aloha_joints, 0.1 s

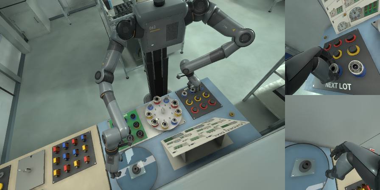R joints 34 49 -33 67 33 -55 47, 696 -451 122, 0 1 -100, 90 -43 -1, 46, tips 16 16 124, 26 77 124, 6 78 125, -13 40 66. L joints 56 51 -109 126 -164 91 -37, 293 178 2, 0 0 -100, -82 -57 0, 32, tips 17 -22 124, 26 -71 124, 6 -70 125, -13 -40 66. Torso joints 849. Base. Camera 829 -240 932, -55 2 -83, 24 96 -14
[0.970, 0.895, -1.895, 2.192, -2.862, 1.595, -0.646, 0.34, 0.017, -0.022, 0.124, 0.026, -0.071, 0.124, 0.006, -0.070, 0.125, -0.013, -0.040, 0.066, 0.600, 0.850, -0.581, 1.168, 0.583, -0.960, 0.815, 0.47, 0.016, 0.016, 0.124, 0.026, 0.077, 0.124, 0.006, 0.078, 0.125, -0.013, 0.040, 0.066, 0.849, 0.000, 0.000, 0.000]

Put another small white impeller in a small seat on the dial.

[1.037, 0.883, -1.915, 2.228, -2.803, 1.618, -0.614, 0.17, 0.018, -0.032, 0.122, 0.026, -0.067, 0.123, 0.006, -0.065, 0.123, -0.013, -0.040, 0.063, 0.602, 0.848, -0.582, 1.163, 0.584, -0.957, 0.813, 0.48, 0.016, 0.015, 0.124, 0.026, 0.078, 0.124, 0.006, 0.078, 0.125, -0.013, 0.040, 0.066, 0.849, 0.000, 0.000, 0.000]
